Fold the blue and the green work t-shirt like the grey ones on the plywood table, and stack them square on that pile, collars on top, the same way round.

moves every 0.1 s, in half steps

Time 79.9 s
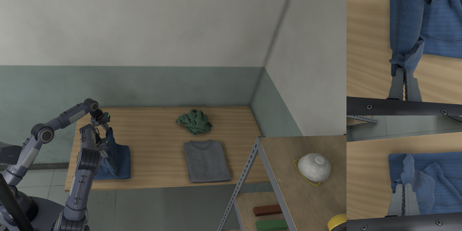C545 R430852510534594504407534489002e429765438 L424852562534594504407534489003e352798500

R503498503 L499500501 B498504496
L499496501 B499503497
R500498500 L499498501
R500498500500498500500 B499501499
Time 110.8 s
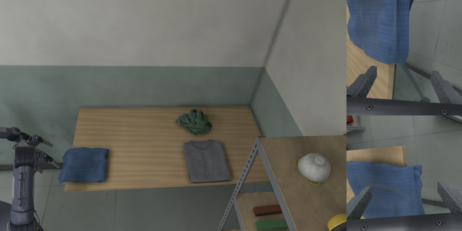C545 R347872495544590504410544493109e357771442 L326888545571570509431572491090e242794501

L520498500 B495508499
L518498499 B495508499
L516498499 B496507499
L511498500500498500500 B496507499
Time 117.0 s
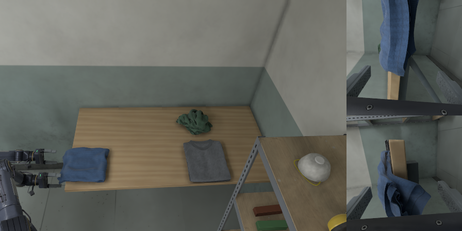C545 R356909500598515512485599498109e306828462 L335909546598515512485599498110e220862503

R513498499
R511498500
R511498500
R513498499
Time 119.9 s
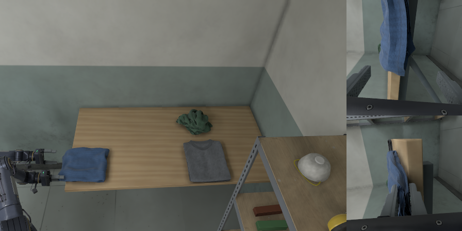C545 R361902501598515513485599498016e308822462 L335909546598515512485599498110e220862503

R501498499500500500495
R500498497500500500493
R500498497500500500493
R501498499500500500493
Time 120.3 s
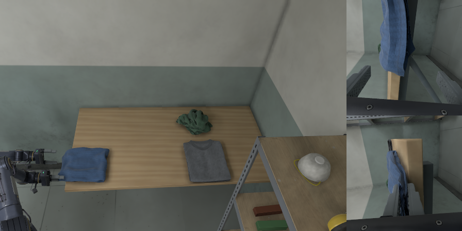C545 R361902501598515513485599498008e308822462 L335909546598515512485599498110e220862503

hold
R501500499500500500495
R500500497500500500495
hold
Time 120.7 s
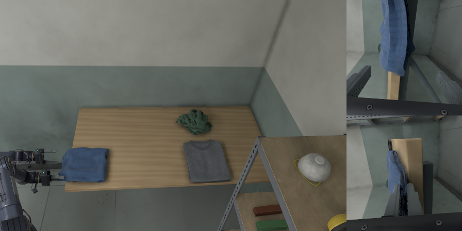C545 R361902501598515513485599498008e308822462 L335909546598515512485599498110e220862503

hold
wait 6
L504498499
L508498500
L511498500
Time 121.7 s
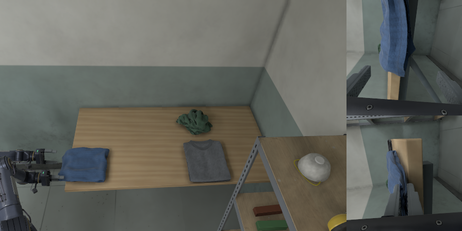C545 R361902501598515513485599498008e308822462 L336909547598515512485599498110e220862503

L513498499
L513498499
L511496500
L511496500
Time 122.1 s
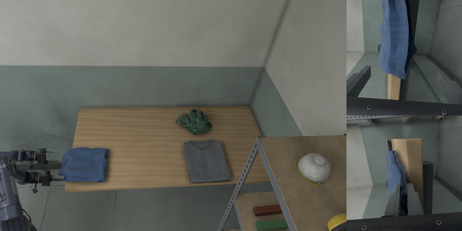C545 R361902501598515513485599498008e308822462 L339909547598515512485599498110e222863504

L511498500
L511498500
L513498502
L514498500
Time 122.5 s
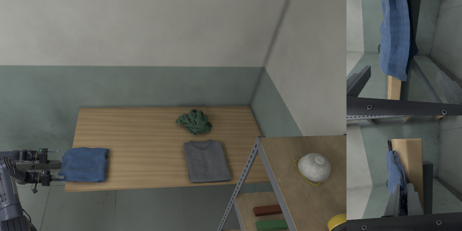C545 R361902501598515513485599498008e308822462 L341909547598515512485599498110e224863504

L513498499
L511498500
L511498500
L513498499
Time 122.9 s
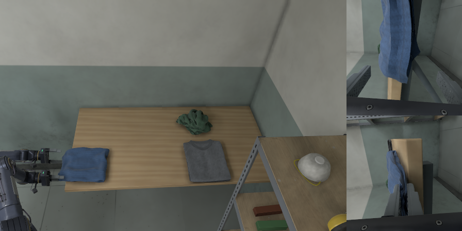C545 R361902501598515513485599498008e308822462 L344909548598515512485599498110e226863505

L513498499
L511498500
L511498500
L511498500
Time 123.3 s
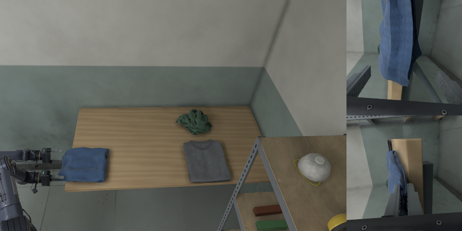C545 R361902501598515513485599498008e308822462 L346909548598515512485599498110e228864506

L513496502
L513496502
L513498499
L511498500
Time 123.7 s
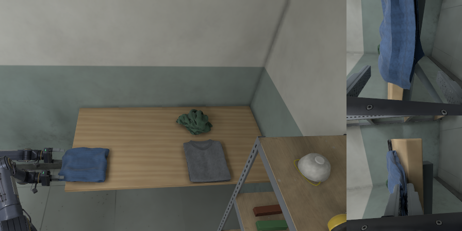C545 R361902501598515513485599498008e308822462 L349909549598515512485599498110e231864506

L511498500
L513498499
L513498499
L511498500
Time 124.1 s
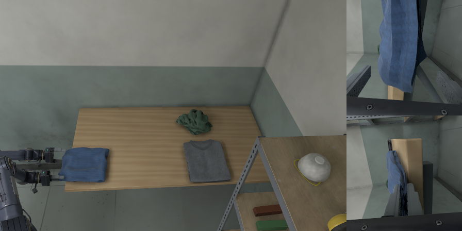C545 R361902501598515513485599498008e308822462 L351909549598515512485599498110e233864507

L511498500
L511498500
L514498500
L513498502
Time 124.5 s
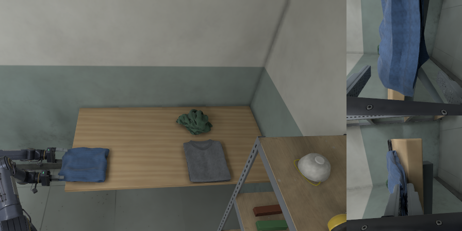C545 R361902501598515513485599498008e308822462 L354909550598515512485599498110e235865508

L511498500
L511498500
L513498499
L511496500
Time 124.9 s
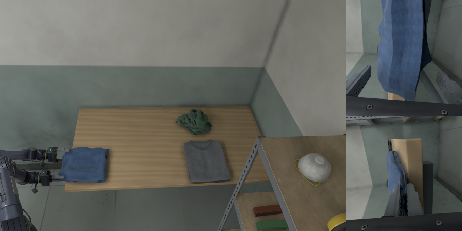C545 R361902501598515513485599498008e308822462 L356909550598515512485599498110e237865508

L511496500
L513498502
L513498499
L513498499
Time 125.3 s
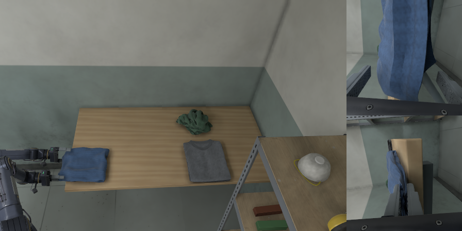C545 R361902501598515513485599498008e308822462 L358909551598515512485599498110e240865509

L511498500
L511498500
L511498500
hold
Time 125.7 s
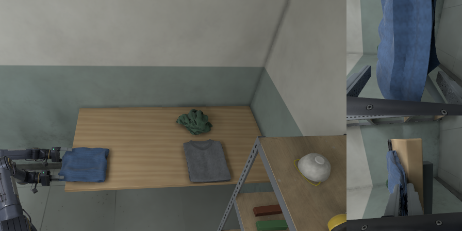C545 R361902501598515513485599498008e308822462 L361909551598515512485599498110e242865509

hold
hold
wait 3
L493492496500500500460
L485488496500500500460
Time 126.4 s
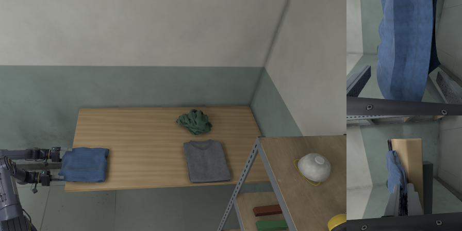C545 R361902501598515513485599498008e308822462 L360908551598515512485599498110e241865509

L479486495500500500460
L477486494
L480484494500500500460
L480484497501500501466
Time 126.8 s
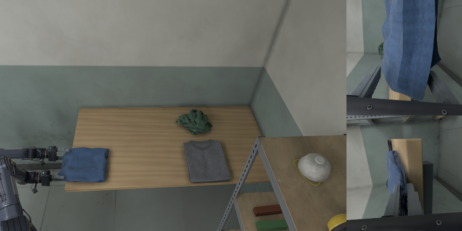C545 R361902501598515513485599498008e308822462 L356905550598515512485599498070e236863509

L486482497
L492478497501500499500
L497474497
L500474497500500500500
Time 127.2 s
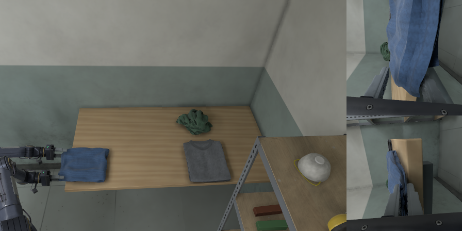C545 R361902501598515513485599498008e308822462 L353901550598515513485599498050e233860509

L500484497
L500494497
hold
hold
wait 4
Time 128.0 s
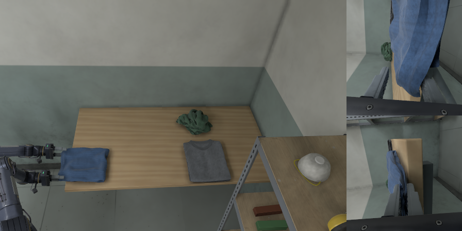C545 R361902501598515513485599498008e308822462 L353899550598515512485599498050e233858509

L509498497
L516498499
L518500499
L517500500
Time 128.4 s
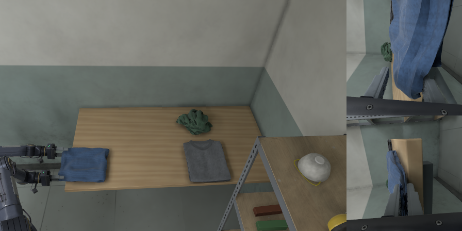C545 R361902501598515513485599498008e308822462 L356900550598515512485599498050e235859509

hold
hold
hold
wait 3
L501502499500500500460
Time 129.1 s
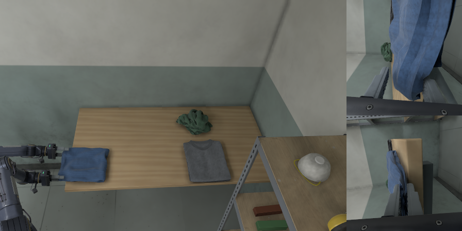C545 R361902501598515513485599498008e308822462 L357899551598515512485599498050e236859510

L501506499500500500460
L500508497500500500460
L500506497
L499506499
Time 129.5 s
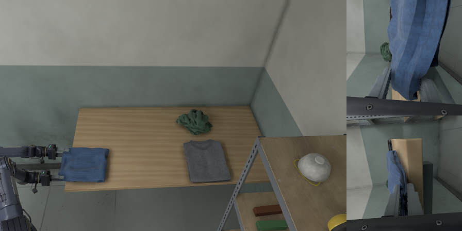C545 R361902501598515513485599498008e308822462 L357901551598515512485599498035e236860509

L501506499500500500490
L501504499500500500490
L500500497500500500494
L500498497501500501492
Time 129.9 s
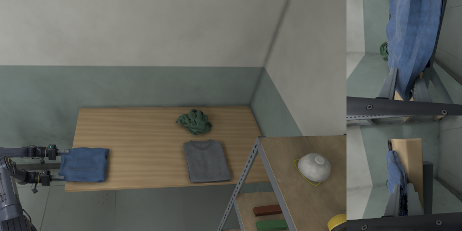C545 R361902501598515513485599498008e308822462 L357902551598515512485599498018e236861509

L500498497501500501491
L503498497500500500495
hold
L501498499500500500495
